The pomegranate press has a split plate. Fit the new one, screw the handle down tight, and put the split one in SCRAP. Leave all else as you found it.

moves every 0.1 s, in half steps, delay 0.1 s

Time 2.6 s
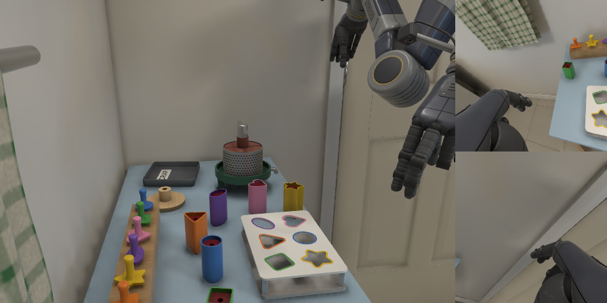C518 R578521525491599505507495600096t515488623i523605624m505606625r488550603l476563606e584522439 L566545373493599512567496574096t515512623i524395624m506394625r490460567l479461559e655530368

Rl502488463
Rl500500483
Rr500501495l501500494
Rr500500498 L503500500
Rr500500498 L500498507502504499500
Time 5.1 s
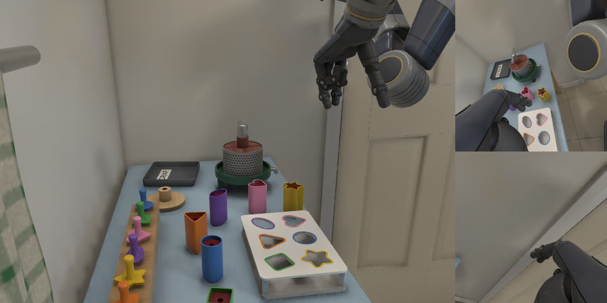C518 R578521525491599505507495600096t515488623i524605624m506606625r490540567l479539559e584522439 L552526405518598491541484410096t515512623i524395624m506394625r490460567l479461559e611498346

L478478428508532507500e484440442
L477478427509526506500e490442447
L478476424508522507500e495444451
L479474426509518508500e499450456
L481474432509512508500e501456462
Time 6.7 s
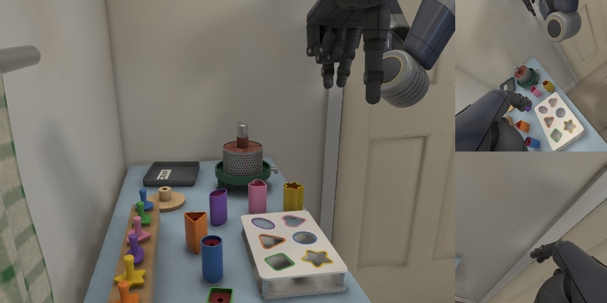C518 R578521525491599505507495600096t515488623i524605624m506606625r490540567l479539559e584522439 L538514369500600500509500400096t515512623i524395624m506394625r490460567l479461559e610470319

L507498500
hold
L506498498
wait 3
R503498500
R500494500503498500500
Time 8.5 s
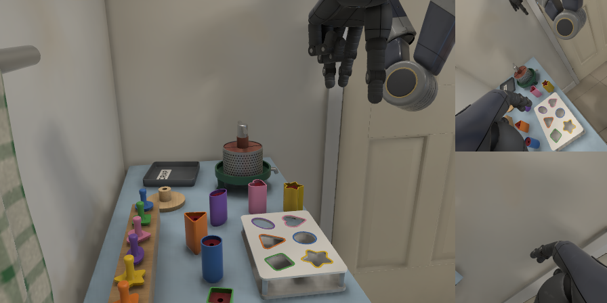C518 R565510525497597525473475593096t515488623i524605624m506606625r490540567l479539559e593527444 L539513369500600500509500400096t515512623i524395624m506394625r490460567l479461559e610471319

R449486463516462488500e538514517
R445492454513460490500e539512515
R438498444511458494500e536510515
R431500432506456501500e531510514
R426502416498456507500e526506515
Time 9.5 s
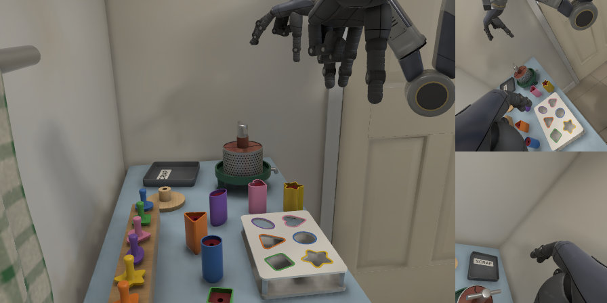C518 R526509483470594515418467547096t515488623i524605624m506606625r490540567l479539559e608532453 L539514369500600500509500400096t515512623i524395624m506394625r490460567l479461559e610471319

R471498359460460510500e506498521
R488500361458462504500e504498519
R503502368460464500500e504498519
R515504378464468495500e504498519
R525504388466470491500e505498516
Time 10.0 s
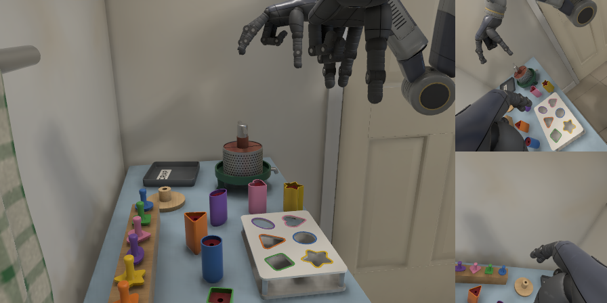C518 R521510447467591473407475528096t515488623i524605624m506606625r490540567l479539559e610532459 L539513369500600500509500400096t515512623i524395624m506394625r490460567l479461559e610471319

R531502399467472490500e505496516
R535502411470476487500e504498515
R536504422474480485500e502498513
R536502435478482487500e501498512
R533502450482484489500e503498510
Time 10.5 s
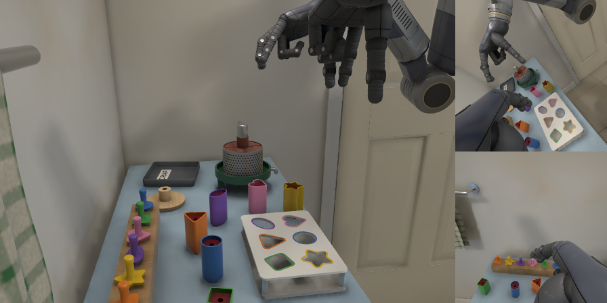C518 R529511419487581443401491509096t515488623i524605624m506606625r490540567l479539559e612531462 L539513369500600500509500400096t515512623i524395624m506394625r490460567l479461559e610470319

R528500461486488491500e502498509
R523500470490492493500e499496506
R516498481494494495500
R508498491
hold
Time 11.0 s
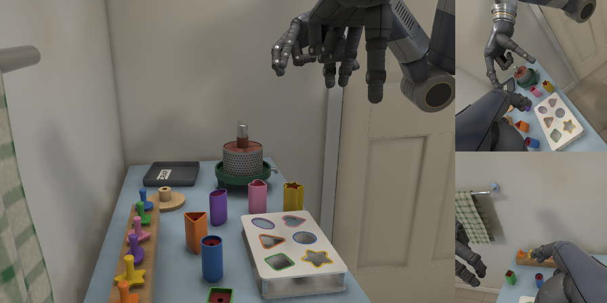C518 R536511408501574432400500499096t515488623i524605624m506606625r490540567l479539559e613531464 L539513369500600500509500400096t515512623i524395624m506394625r490460567l479461559e610470319

hold
hold
hold
R506498501
R507498500
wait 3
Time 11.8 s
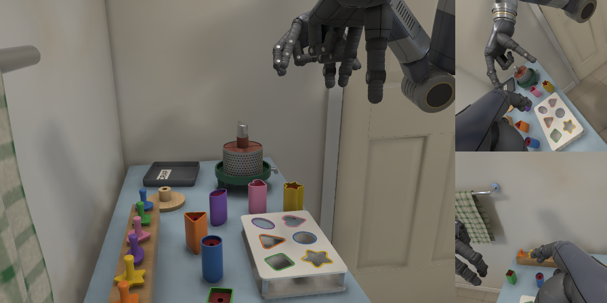C518 R537511408501574433400500499096t515488623i524605624m506606625r490540567l479539559e613531464 L539513369500600500509500400096t515512623i524395624m506394625r490460567l479461559e610471319

B501499497
B503495489
B506489476
B509483463
B512478452
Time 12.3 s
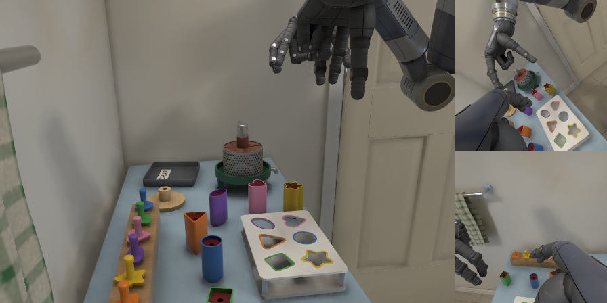C518 R535511413498574433400500503096t515488623i524605624m506606625r490540567l479539559e612531467 L536513373500600500506500400096t515512623i524395624m506394625r490460567l479461559e605471322

B514473443
B516469436
B517467430
L506498502 B517466426
B517465425
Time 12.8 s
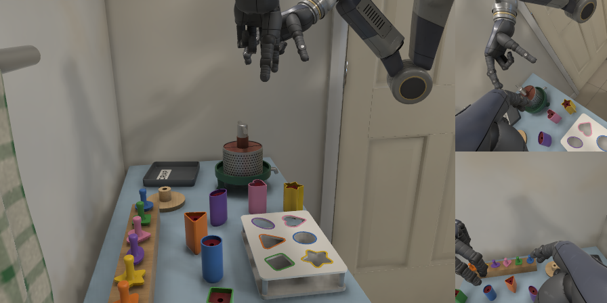C518 R524511458481574435404500528096t515488623i524605624m506606625r490540567l479539559e612531487 L515513420500600500481500402096t515512623i524395624m506394625r490460567l479461559e572471348

B517465426
B517467429
B515469433
B514473441
B512477450
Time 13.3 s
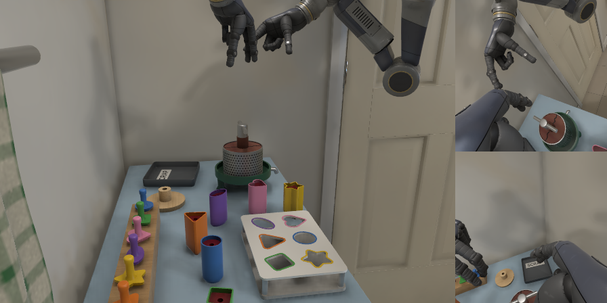C518 R526511508465574442415500552096t515488623i524605624m506606625r490540567l479539559e619531511 L507514473500600500455500411096t515512623i524395624m506394625r490460567l479461559e543471388

B510482460
B507487472
B504493485
hold
hold
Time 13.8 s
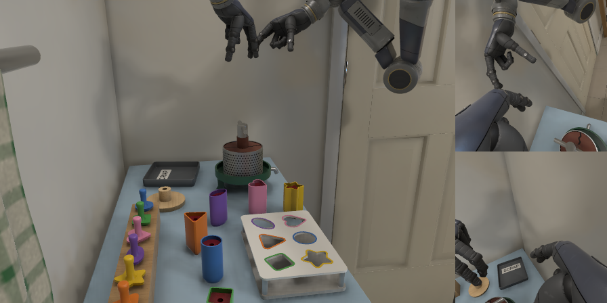C518 R531511528458574447421500562096t515488623i524605624m506606625r490540567l479539559e625531522 L508514495500600500445500416096t515512623i524395624m506394625r490460567l479461559e532471410

hold
hold
hold
R501500502 L502500500 E501500
E514498
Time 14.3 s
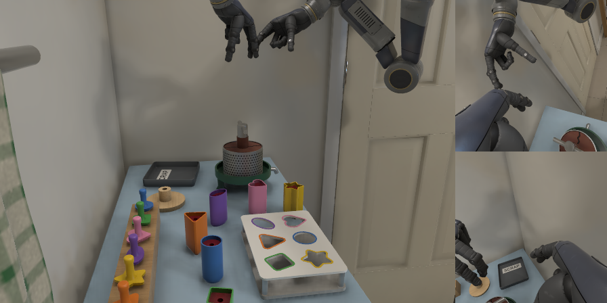C518 R531511527459574447421500562096t515488623i524605624m506606625r490540567l479539559e625531523 L508513494500600500445500416096t515512623i524395624m506394625r490460567l479461559e532471411

E541496
E574492
E605488
E628486
E638485
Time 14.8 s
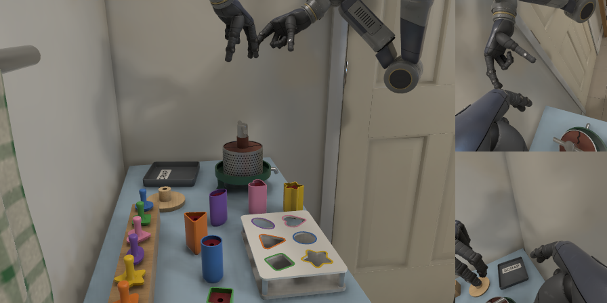C518 R531511527458574447421500562096t515488623i524605624m506606625r490540567l479539559e625531523 L508513494500600500445500416096t515512623i524395624m506394625r490460567l479461559e532471411

E635485
E618487
E589490
E554494
hold
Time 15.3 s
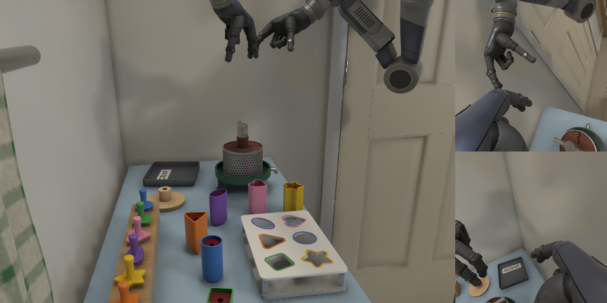C518 R531511527458574447421500562096t515488623i524605624m506606625r490540567l479539559e625531523 L508514494500600500445500416096t515512623i524395624m506394625r490460567l479461559e532471411

hold
hold
hold
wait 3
R503506497e499506502 L502506499e501506504
R503518497e499520502 L502518499e501518504
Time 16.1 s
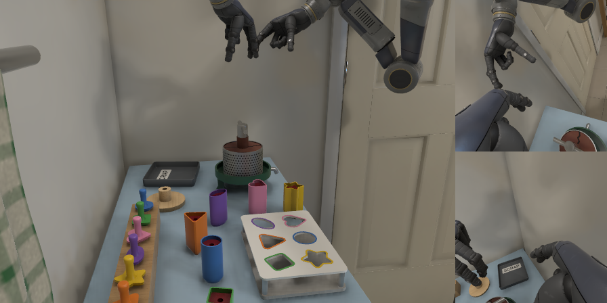C518 R531511527458574447421500562096t515488623i524605624m506606625r490540567l479539559e625531523 L508514494500600500445500416096t515512623i524395624m506394625r490460567l479461559e532471411

R501532498e499532504 L503530497e501532502
R501542498e499540498 L503542497e501542502
R501552498e502544487 L501552498e501548504
R501548498e502542491 L501548498e501546504
R504540499e499540502 L503540497e501540502
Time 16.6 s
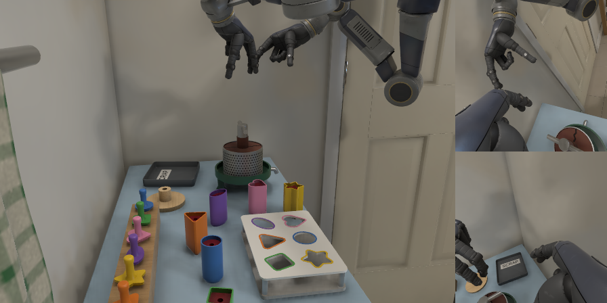C518 R531523527458574447421500562096t515488623i524605624m506606625r490540567l479539559e625540520 L508525494500600500445500416096t515512623i524395624m506394625r490460567l479461559e532480411

R504540499e499542502 L503540497e501542502
R501540498e499542502 L501540498e501542504
R501538498e499540504 L502538499e501540504
R501536498e500538506 L504536499e501538502
R504536499e500538506 L503536497e501538502
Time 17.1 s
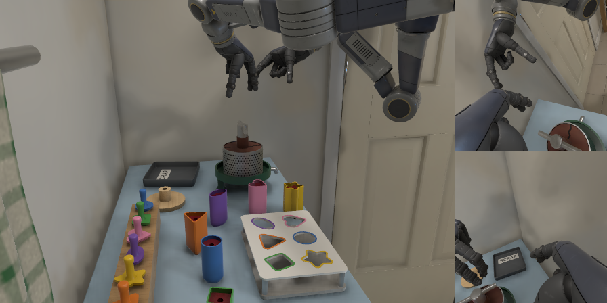C518 R531534527458574447421500562096t515488623i524605624m506606625r490540567l479539559e625551520 L508536494500600500445500416096t515512623i524395624m506394625r490460567l479461559e532491411

R504538499e499540502 L501538498e501540502
R501538498e497540505 L501538498e501540504
R501536498e498540507 L503536497e501538502
R502530499e497536518 L503530497e499534502
R501518498e497526520 L501518498e499524502
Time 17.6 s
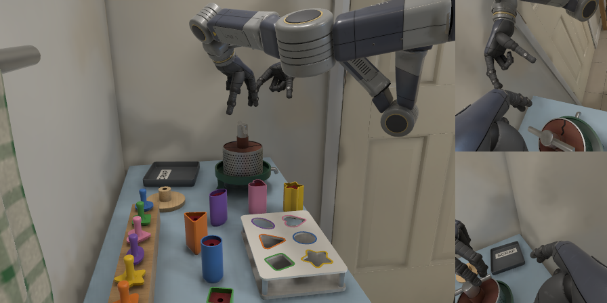C518 R531543527458574447421500562096t515488623i524605624m506606625r490540567l479539559e625562520 L508546494500600500445500416096t515512623i524395624m506394625r490460567l479461559e532502411

hold
hold
hold
hold
hold
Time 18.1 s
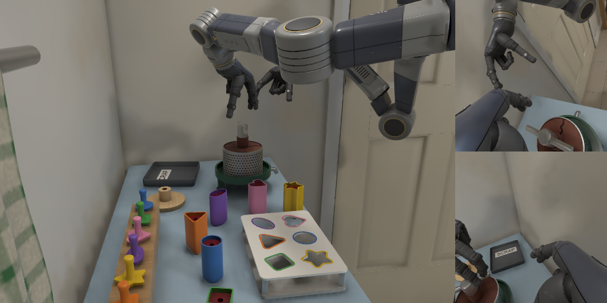C518 R531546527458574447421500562096t515488623i524605624m506606625r490540567l479539559e625566523 L508548494500600500445500416096t515512623i524395624m506394625r490460567l479461559e532505411

L504526501t500494501i500510501m500507500
L507550502500498500500t500488501i500515501m500512500
L506558500t500488501i500513500m500512500
L506552500500496500500t500487500i500511500m500512500
L506532500500484500500t500489500i500505500m500511500
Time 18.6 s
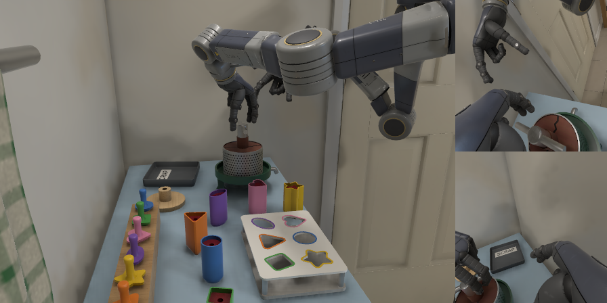C518 R531546527459574447421500562096t515488623i524605624m506606625r490540567l479539559e625566523 L508558495500600500447500416077t515500624i524410625m506406625r490460567l479461559e533510411

L506510498500470500500t500494500i500505500m500505500
L503500497501462502500t500499500i499500500e496504459
L502498499502462501500t500491500i500505500m500503500r500500498
L502498499502462499500t500498500i500501500m500503500r500500499
L502498499500462500500t500491500i500505500m500505500r500499499
